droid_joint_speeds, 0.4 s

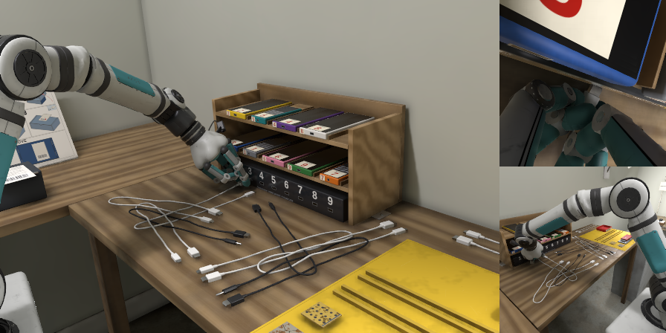R joints -31 25 93 -45 52 166, 673 211 17, 53 -33 -78, -37 -92 13, 13, tips 0 -11 144, -21 7 91, 8 15 151, 15 1 115, 10 -9 117. Torso joints 399. Base. Camera 159 -779 459, 45 82 -34, 86 -50 -7

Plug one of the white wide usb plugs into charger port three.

[-0.02, -0.08, 0.11, -0.02, -0.01, 0.05, 1.00, 0.000, 0.000, 0.000, 0.000, 0.000, 0.000, 0.000, 0.000, 0.000, 0.000, 0.000, 0.000, 0.000, 0.000, 0.000, 0.000, 0.000, 0.000, 0.000]
